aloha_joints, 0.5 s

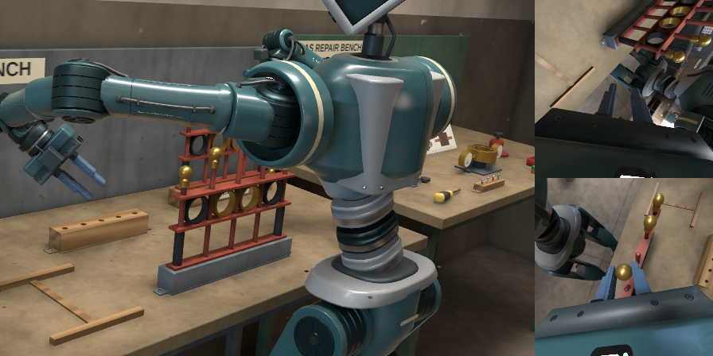R joints 73 37 -57 119 -68 90 -39, 317 -45 342, -30 48 -82, 85 52 -1, 27. L joints 100 61 -122 75 -36 100 -34, 387 339 238, -52 -58 -62, -39 -49 78, 26. Torso joints 433. Base. Camera -728 1134 700, 62 -73 -29, -73 -67 12
[1.752, 1.066, -2.123, 1.310, -0.632, 1.737, -0.591, 0.24, 1.278, 0.654, -1.003, 2.069, -1.186, 1.565, -0.678, 0.24, 0.433, 0.000, 0.000, 0.000]

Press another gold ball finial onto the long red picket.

[1.753, 1.066, -2.123, 1.310, -0.632, 1.738, -0.590, 0.24, 1.293, 0.631, -1.005, 2.048, -1.199, 1.558, -0.661, 0.00, 0.434, 0.000, 0.000, 0.000]
